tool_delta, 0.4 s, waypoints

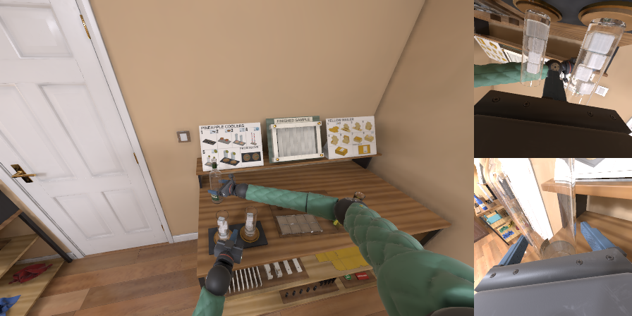R -139 676 776, -84 24 48, 50 0 87, 104. L -8 676 450, 27 14 95, -96 0 27, 0. Base. Camera 802, 0 52 86, 100 0 0

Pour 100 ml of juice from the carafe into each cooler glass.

R481505417497500501500 L500499500500500500501 B500500500
